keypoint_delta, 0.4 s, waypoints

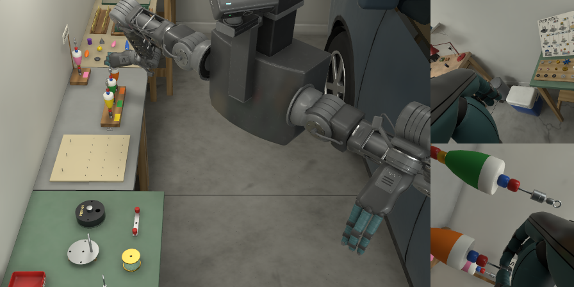R -411 1196 1956, -51 27 82, -85 1 -53, 0, tips 17 35 106, 19 55 108, 7 45 63, -10 43 56. L 318 766 664, 0 100 0, 66 0 75, 96, tips 15 12 123, 21 -106 124, 4 -106 125, -13 -107 122. Base. Camera 1389, 2 65 76, 100 -4 0

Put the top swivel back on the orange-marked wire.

R501507499500501500500501500t503521487i505479483m500499501r500500500 L500499500 B500500500
